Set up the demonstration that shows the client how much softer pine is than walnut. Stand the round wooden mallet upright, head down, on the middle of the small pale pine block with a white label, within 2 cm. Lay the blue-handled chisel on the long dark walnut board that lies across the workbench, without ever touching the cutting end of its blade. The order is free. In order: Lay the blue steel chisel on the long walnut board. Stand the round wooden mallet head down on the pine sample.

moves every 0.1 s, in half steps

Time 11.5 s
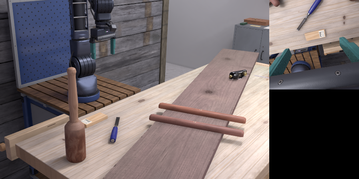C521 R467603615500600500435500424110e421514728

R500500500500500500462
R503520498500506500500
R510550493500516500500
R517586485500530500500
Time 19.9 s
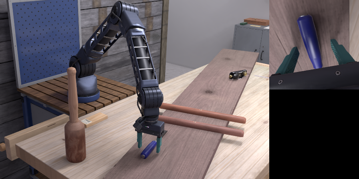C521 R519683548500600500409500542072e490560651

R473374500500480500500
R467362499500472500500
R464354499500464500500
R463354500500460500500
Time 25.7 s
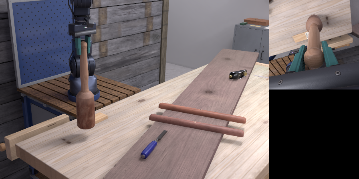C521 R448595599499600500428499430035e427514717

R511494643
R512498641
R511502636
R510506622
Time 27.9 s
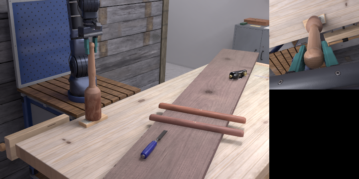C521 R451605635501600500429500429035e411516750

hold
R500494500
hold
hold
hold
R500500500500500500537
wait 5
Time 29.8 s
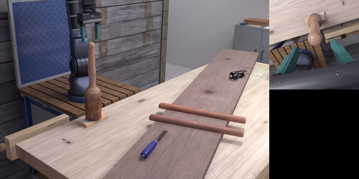C521 R450588639501600500429500429072e408517757

R483436557
R486462545
hold
hold
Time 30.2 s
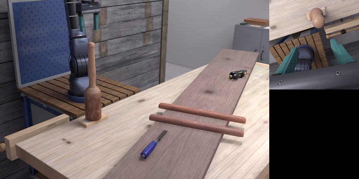C521 R448580646501600499429500429072e404520764

hold
R501498502
hold
hold
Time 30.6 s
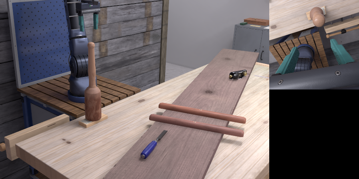C521 R447579647501600500429500429072e404520764

hold
hold
hold
hold
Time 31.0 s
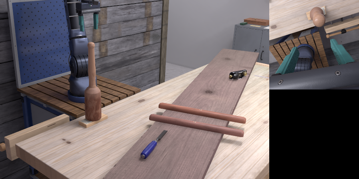C521 R448579647501600500429500429072e404520764

done
